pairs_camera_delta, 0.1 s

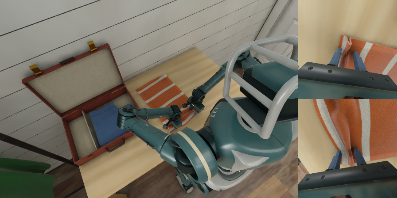R 315 85 1093, 8 53 84, -56 -67 48, 38. L 164 181 1048, 8 53 84, -56 -68 48, 37. Base. Camera 1006, -9 -54 -84

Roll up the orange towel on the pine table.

R: position x=+1 y=+1 z=+3 rotation rx=+0.1 ry=+0.1 rz=+0.0 grip=-1 | L: position x=-1 y=+2 z=+3 rotation rx=-0.1 ry=-0.2 rz=+0.1 grip=-1 | base forward=+0 left=+0 turn_left=+0.0
